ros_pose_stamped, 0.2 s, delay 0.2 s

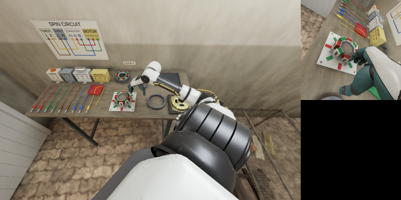R 435 -388 112, -2 0 -100, 90 43 -2, 76, tips 15 1 124, 21 91 125, 4 92 125, -13 92 122, -27 89 109. Base. Head -49 52. Camera 41 -62 685, 40 -46 -79, -76 -65 0
pose: {position: {x: 0.4353, y: -0.3884, z: 0.1120}, orientation: {x: -0.535, y: -0.845, z: 0.007, w: 0.009}}
gripper: {position: 0.0761}
thumb: {thumb_x: 0.0150, thumb_y: 0.0006, thumb_z: 0.1245}
index: {index_x: 0.0209, index_y: 0.0914, index_z: 0.1252}
middle: {middle_x: 0.0039, middle_y: 0.0919, middle_z: 0.1251}
ring: {ring_x: -0.0126, ring_y: 0.0916, ring_z: 0.1218}
little: {little_x: -0.0273, little_y: 0.0886, little_z: 0.1092}
base: {forward: 0.0000, left: 0.0000, turn_left: 0.000}
head: {pan: -0.859, tilt: 0.908}

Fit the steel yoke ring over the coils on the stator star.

pose: {position: {x: 0.4234, y: -0.4184, z: 0.0979}, orientation: {x: -0.655, y: -0.756, z: 0.004, w: 0.004}}
gripper: {position: 0.0399}
thumb: {thumb_x: 0.0150, thumb_y: 0.0181, thumb_z: 0.1245}
index: {index_x: 0.0208, index_y: 0.0708, index_z: 0.1255}
middle: {middle_x: 0.0039, middle_y: 0.0713, middle_z: 0.1256}
ring: {ring_x: -0.0126, ring_y: 0.0715, ring_z: 0.1218}
little: {little_x: -0.0275, little_y: 0.0696, little_z: 0.1093}
